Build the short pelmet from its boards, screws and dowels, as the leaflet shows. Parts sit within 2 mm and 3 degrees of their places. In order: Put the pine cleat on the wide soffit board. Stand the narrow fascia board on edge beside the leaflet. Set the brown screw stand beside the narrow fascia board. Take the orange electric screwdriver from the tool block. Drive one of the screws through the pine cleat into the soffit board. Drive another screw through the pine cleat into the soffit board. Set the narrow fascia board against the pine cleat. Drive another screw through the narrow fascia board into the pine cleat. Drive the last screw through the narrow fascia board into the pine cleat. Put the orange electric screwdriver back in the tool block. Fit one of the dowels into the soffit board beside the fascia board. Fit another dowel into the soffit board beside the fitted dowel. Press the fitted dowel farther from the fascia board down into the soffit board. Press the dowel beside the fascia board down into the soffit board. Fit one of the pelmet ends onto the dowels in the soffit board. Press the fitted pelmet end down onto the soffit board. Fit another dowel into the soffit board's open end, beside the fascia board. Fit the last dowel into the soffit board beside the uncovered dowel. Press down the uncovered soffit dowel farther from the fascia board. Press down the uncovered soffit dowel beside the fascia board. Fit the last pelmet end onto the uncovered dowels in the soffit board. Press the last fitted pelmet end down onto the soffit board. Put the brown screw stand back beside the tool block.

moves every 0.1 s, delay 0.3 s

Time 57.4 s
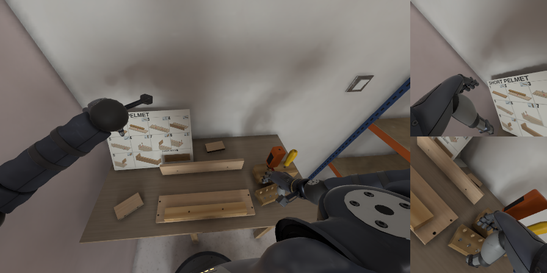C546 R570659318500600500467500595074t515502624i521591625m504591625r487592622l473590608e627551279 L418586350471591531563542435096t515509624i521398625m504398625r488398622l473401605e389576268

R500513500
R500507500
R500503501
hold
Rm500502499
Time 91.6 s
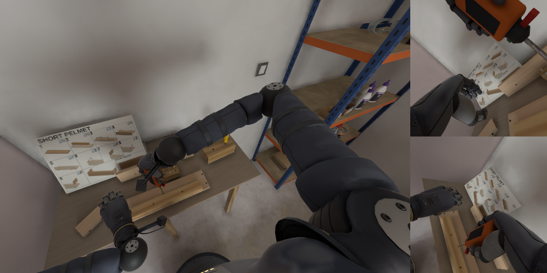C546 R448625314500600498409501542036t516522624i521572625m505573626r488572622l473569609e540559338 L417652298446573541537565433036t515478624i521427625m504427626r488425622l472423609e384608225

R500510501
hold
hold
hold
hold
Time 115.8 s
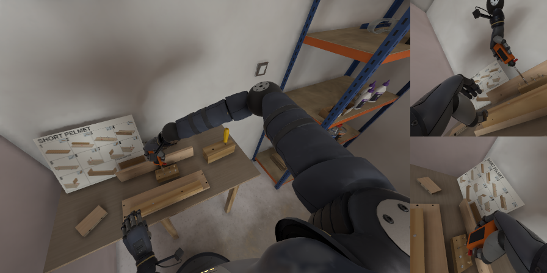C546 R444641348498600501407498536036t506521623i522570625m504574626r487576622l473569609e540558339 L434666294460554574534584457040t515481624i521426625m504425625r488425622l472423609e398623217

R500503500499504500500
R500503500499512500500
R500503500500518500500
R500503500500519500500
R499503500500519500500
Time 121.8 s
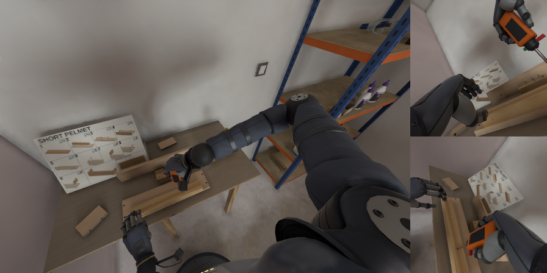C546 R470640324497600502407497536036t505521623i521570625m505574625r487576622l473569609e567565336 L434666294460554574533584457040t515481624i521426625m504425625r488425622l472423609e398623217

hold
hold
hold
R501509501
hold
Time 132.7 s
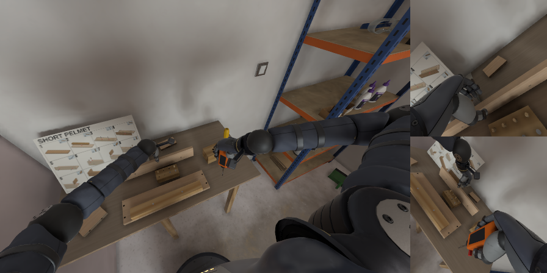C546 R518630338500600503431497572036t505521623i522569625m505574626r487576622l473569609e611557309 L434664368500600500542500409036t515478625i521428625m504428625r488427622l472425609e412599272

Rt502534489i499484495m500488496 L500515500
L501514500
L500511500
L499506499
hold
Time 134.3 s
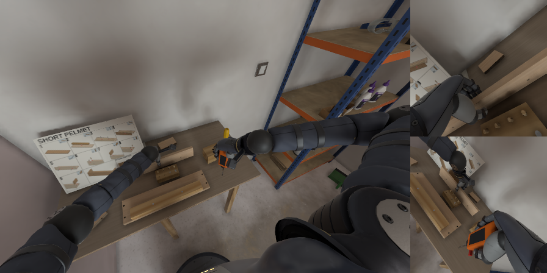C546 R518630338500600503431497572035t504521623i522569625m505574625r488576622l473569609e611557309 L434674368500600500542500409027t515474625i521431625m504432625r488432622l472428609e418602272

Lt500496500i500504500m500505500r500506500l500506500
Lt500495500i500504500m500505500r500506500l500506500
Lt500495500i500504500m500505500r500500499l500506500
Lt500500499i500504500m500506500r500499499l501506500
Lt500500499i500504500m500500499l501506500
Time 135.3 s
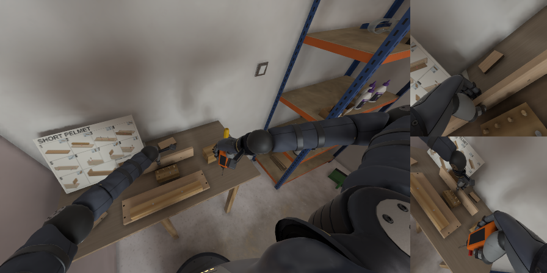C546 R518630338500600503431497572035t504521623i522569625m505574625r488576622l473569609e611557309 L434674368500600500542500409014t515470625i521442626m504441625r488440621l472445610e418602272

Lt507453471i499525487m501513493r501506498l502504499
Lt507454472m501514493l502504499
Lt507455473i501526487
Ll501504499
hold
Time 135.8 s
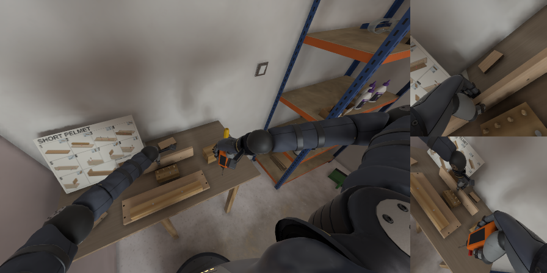C546 R518630338500600503431498572035t504521623i522569625m505574625r488576622l473569609e611557309 L434674368500600500542500409008t515466624i519442625m504442625r488442621l472444609e418602272

hold
hold
L500498499
hold
hold
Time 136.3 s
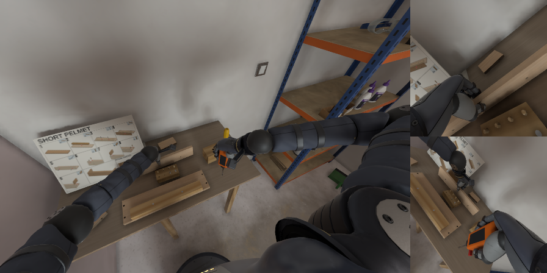C546 R518630338500600503431497572035t504521623i522569625m505574625r488576622l473569609e611557309 L434674368500600500542500409008t516466624i520442625m505442625r488443621l472445609e417602272

Lt503456473i499528485m499514492
hold
L500497500
L500488499e492494502
L501476498
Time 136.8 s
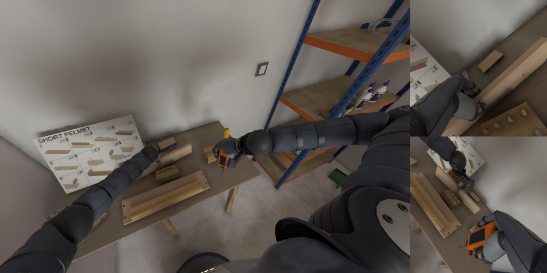C546 R518630338500600503431498572035t504521623i522569625m505574625r488576622l473569609e611557309 L434674368500600500542500409008t518465624i520441625m503443625r488444620l473447609e417602272

L504466491
L508460481500501500500
L513465469500502500500
L517475460t502457474i499529485m503513494r500502500l501500500
L520488454499502500500e480506480
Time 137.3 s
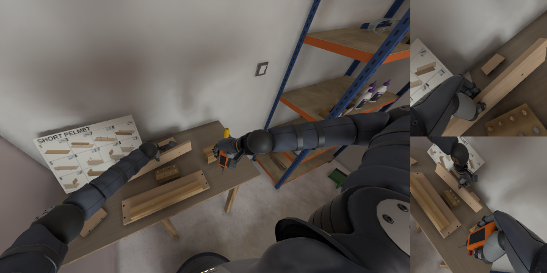C546 R518630338500600503431498572035t504521623i522569625m505574625r488576622l473569609e611557309 L435663365500600500542501409008t518465624i521441625m502443624r488444620l473447609e409599269

L522496452499502500500e484508480
L522500450499502500500e488510479
L522500450t501457474m502514493r500504499l500502499e491510479
L522500450500502499500e494511481
L522501451e496512482
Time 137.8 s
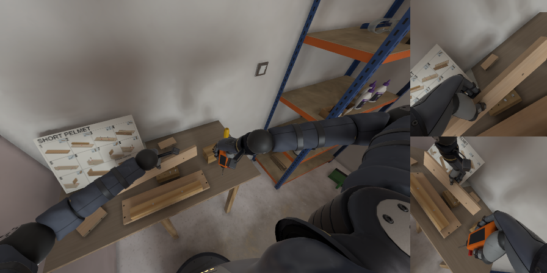C546 R518629338500600503431498572035t504521623i522569625m505574625r488576622l473569609e611557309 L446654340499600501538501408008t517465624i520441625m503443625r488444621l473446609e398603258

L522506453499502500500e499512483
L519511457e502512484
L515514467499501500500e503512487
L510513479e503509490
L505507490e501504495
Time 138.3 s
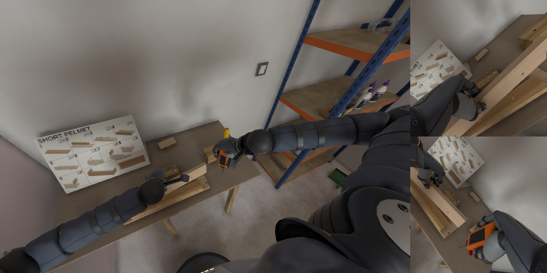C546 R518630338500600503431497572035t504521623i522569625m505574625r488576622l473569609e611557309 L457656316500600501536501407008t517465624i520441625m506443625r488445621l473447608e397610248

L501502496
Rt506534489 Lt500457474r500504498l501500500
L500499500
L500500500500501500500
L500507500500502500500
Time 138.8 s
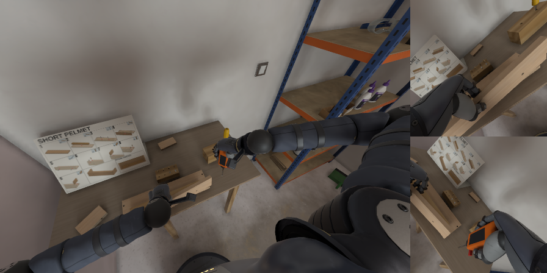C546 R518630338500600503431498572035t504521623i522569625m505574625r488576622l473569609e611557309 L460660308500600500535500406008t517465624i520441625m506443625r488445621l473447608e397612246

L499515500500504501500
L500520500501505501500
L500521500501505501500
L499519502500504501500
L497515505500503501500e500499502
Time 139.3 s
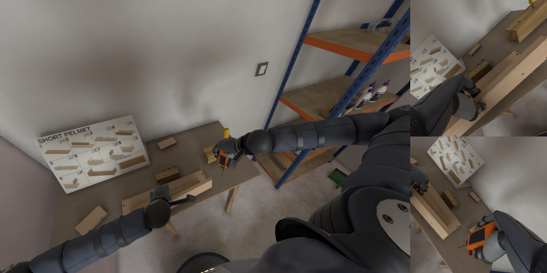C546 R518630338500600503431497572035t505521623i522569625m506574625r488576622l473569609e611557309 L460665309499600500531501405008t517465624i520441625m506443625r487445621l473447609e397613244

L497508506
L497501507500501500500t499457474m499515492r501505498
L498500506
L498500505
L498500502501500500500i499529484l499500500
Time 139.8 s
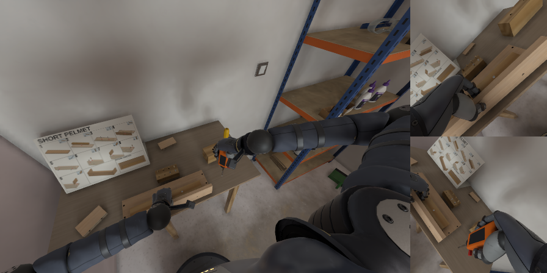C546 R518630338500600503431498572035t505521623i522569625m506574625r488576622l473569609e611557309 L459674311498600500525501403008t517465624i520441625m505443625r487445621l473447609e398613244

hold
hold
hold
L500501500t498476491i500516494m502507497r500502499
Lt500499500i499500500m500501500r500501500
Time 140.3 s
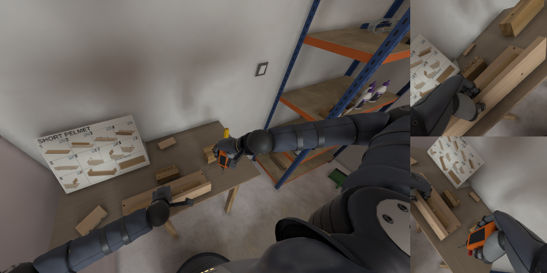C546 R518630338500600503431497572035t505521623i522569625m506574625r488576622l473569609e611557309 L458674313498600501525502403008t516465624i521441625m502444625r487445621l472446609e398613245

Lt500501500i500498500m500498500r500498500l500498500
Rt505535488m499488496 Lt500502500i499497500m499497500r500497500l500497500
Lt500503499i500497499m499496499r500496500l500495500
Lt499507500i500493500m500492500r500490500l500491500
Lt499512500i500488500m501488500r500490500l499486501
Lt499509500i500491500r500492500
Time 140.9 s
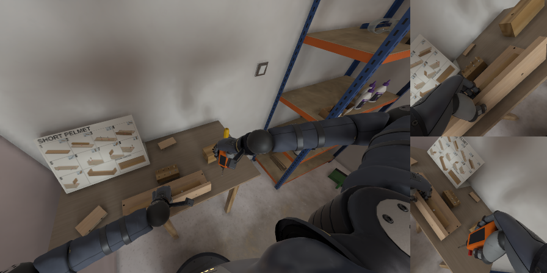C546 R518630338500600503431497572035t505521623i522569625m505574625r488576622l473569609e611557309 L458674313498600501525502403014t517469624i520438625m501440625r487442621l472444609e398613245

Lt499505500m502493500r500492501l500489500
Lr500494501
Rt504534489
hold
hold
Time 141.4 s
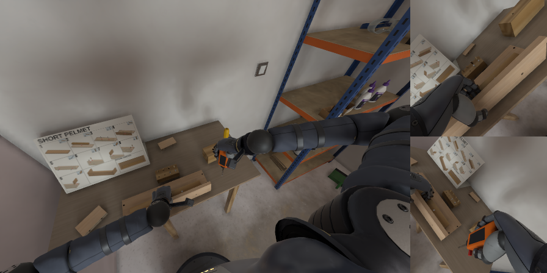C546 R518630338500600503431497572035t505521623i522569625m505574625r488576622l473569609e611557309 L458674313498600501525502403037t515479624i520428625m503428625r487428622l472426609e398613245

hold
Rt504533490i499485496r500495499 Le502504496
Le507513487
Le512519480
Le515520477
Le517519478
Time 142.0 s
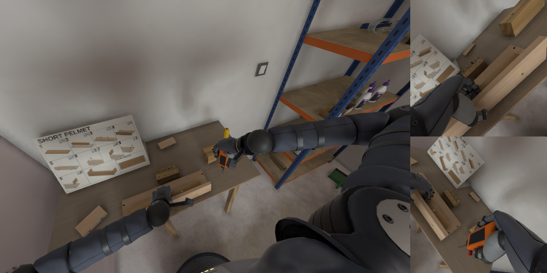C546 R518630338500600503431498572036t505521623i522569625m505574626r488576622l473569609e611557309 L458674313498600501525502403037t515479624i520428625m504427625r487428622l472426609e399616242

Le519519478
Rt504532490m500489497 Le519517480
hold
hold
hold
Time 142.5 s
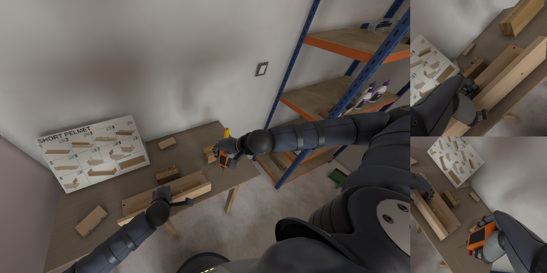C546 R518629338500600503431498572036t505521623i521569625m505574626r488576622l473569609e611557309 L458674313498600501525501403037t515479624i520428625m504427625r487428622l472426609e408626230

R498499500 L499498499t500501500i501498500m500499500r500498500l500498500
R490499501500498500500 L499489499t500510500i501490500m500490500r500490500l500489500
R480499503500496500500 L498479499t500518500i500482500m500482500r500481500l501485500
R468500505500494500500 L489472499503500500500t500518500i500483500m501483500l501486499
R459500507500493500500 L478469498507501501500r500489499
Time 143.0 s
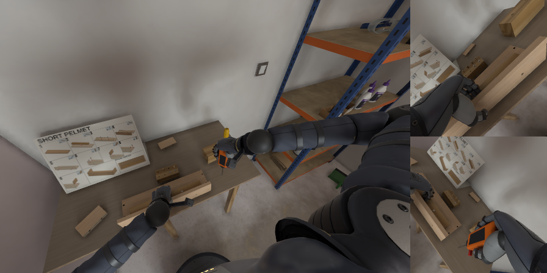C546 R514629339500600503429497571036t505521623i521569625m505574626r488576622l473569609e609557311 L458671313498600501525502403047t515484624i521422625m503422625r487422622l472419609e408626230

R453500508501492500500e458496533 L465477495511502501500l500495499
R451499507501491500500t503531491i499486496e455497530 L455487494513502502500
R452499507500491500500e457499525 L450495492513502502500
R453499507500491500500e457499521 L450499492514502501500
R453499508501491500500 L450500494514502501500
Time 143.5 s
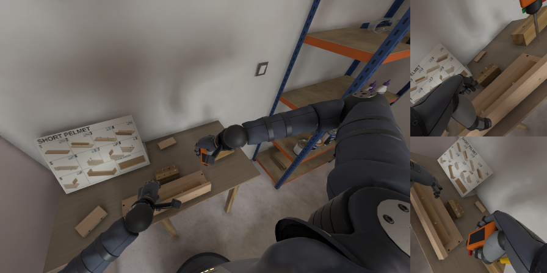C546 R494630343500600503421498561036t505521623i521569625m505574626r488576622l473569609e590557327 L444659312496599516522517404076t515499624i521408625m504408625r487407621l473407608e396620220

R453499508501491501500 L450501494514502502500
R453500508500491501500e456495513 L449502494514502502500
R454500508500491500500 L450501493514502502500
R456502507501492500500t503532490i499485496r501495499 L451500494513502501500
R462506506501493501500 L455500494512502501500e507495474
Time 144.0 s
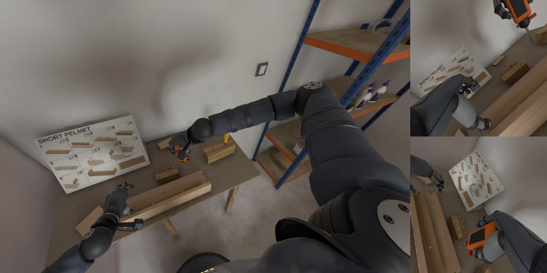C546 R467631347499600503411498546036t504521623i521569625m505574626r488576622l473569609e565555337 L415659310494591542518542411076t515499624i521408625m504408625r487407621l473408608e382607199

R479513503 L466501495510501501500e513504479
R495516501 L477502496507501501500
R502511500500500500500 L489501498
R502502501 L497499500501500501500
hold
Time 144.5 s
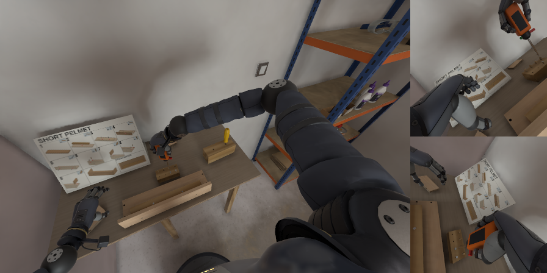C546 R451637350499600503407498537036t504521623i521569625m505574626r488576622l473569609e550558339 L394659308495580559514559421076t515499624i521408625m504408625r487407621l473408608e387607186

L500500500
R500499499
R500502499501500501500
R500506499
R501507499501499500500
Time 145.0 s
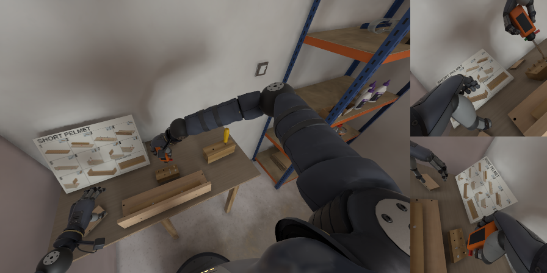C546 R451637350499600503407498537036t504521623i521569625m505574626r488576622l473569609e549559339 L393659308494580560514560421076t515499624i521408625m504408625r487407621l473408608e387607186

R500505499
R500504499
R500503500
R501503500
R501504500
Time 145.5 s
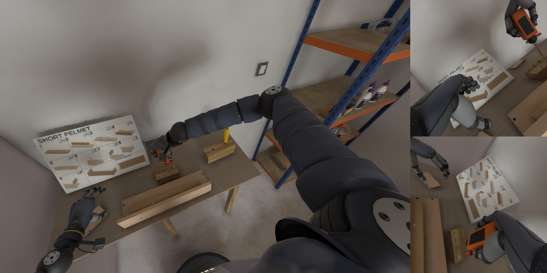C546 R451641350498600504407497536036t504521623i521569625m505574626r488576622l473569609e549561339 L393659308494580560514560421076t515499624i521408625m504408625r487407621l473408608e387607186

R501505500
hold
hold
hold
R500504500499502500500
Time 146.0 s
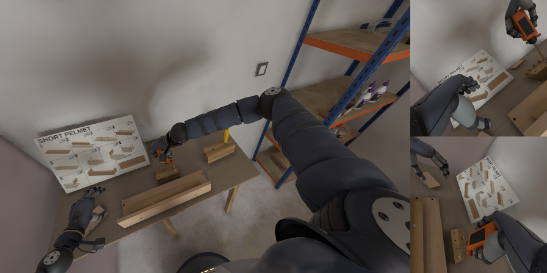C546 R451641350498600505407496536035t503521623i521569625m505573626r488576621l473569609e548562339 L393659308494580560513560421076t515499624i521408625m504408625r487407621l473408608e387607186

R500504500499509500500
R499504501500515500500
R498504501500519501500
R498504501500520501500e493513498
R498504501499519500500e491511498
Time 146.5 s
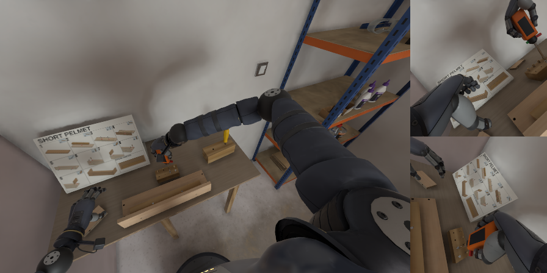C546 R451641350499600505412497547035t503521623i521569625m505573626r488576621l473569609e548564339 L393659308494580560514560421076t515499624i521408625m504408625r487407621l473408608e387607186

R498504501499519500500t505532491i499487496r501496500e490510498
R499504501500520501500e489509498
R499504501500519501500
R499504501500511500500
R500504501500504500500
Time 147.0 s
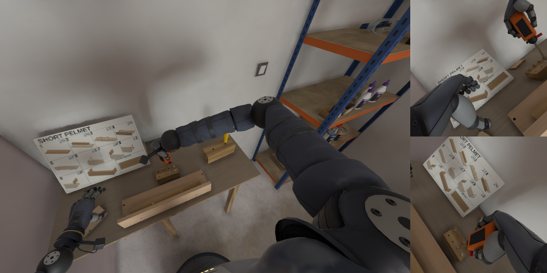C546 R450641351500600505437496578035t503520623i521568625m505573626r488576622l473569609e543569338 L393659308494580560514560421076t515499624i521408625m504408625r487407621l473408608e387607186

hold
hold
R500498501501500501500
hold
R500498499
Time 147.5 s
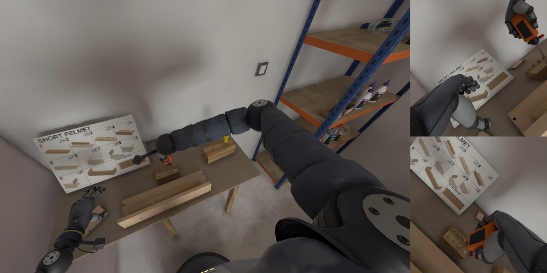C546 R450642351500600504443497582036t503520623i521568625m505573626r488576622l473569609e541571337 L393659307494580560514560421076t515499624i521408625m504408625r487407621l473408608e387607185

hold
R500498500
R500494500
R500489500t506532490r501495499
R501487500
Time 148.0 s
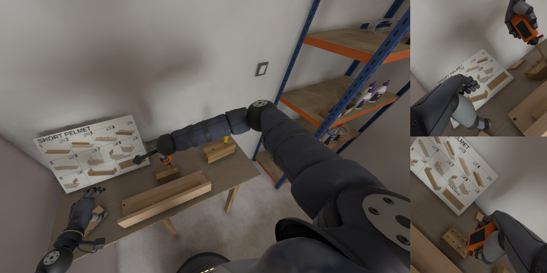C546 R450642351500600504443496582036t503520623i521568625m505573626r488576622l473569609e541571337 L393659308494580560514560421076t515499624i521408625m504408625r487407621l473408608e387607185

R501490499
R500495499t506534490i500486496m500489496
hold
hold
hold
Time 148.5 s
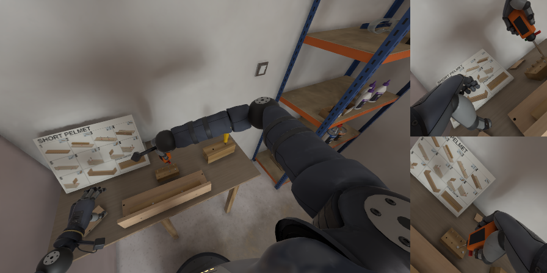C546 R450638351500600505443496582035t504520623i521569625m505573626r488576622l473569609e542569338 L393659308494580560514560421076t515499624i521408625m504408625r487407621l473408608e387607186

R500502499502500499500
R499505498504500499500
R499506498
R500505498501500500500
R500504499
R500503499
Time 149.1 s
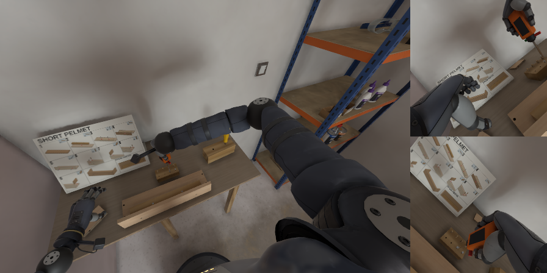C546 R449639351501600508443494582035t504520623i521569625m505573625r488576622l473569609e541570337 L393659308494580560514560421076t515499624i521408625m504408625r487407621l473408608e387607186

R500503500
R500505500
hold
hold
hold
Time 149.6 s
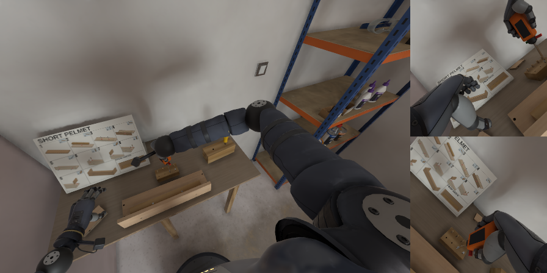C546 R449641351501600509443493582035t504520623i521569625m505573625r488576622l473569609e540571337 L393659308494580560513560421076t515499624i521408625m504408625r487407621l473408608e387607186

hold
R500504500500508501500e494502499
R500504501500516501500e487506497
R499504502500519501500e485508496
R499504502499519501500e485507496
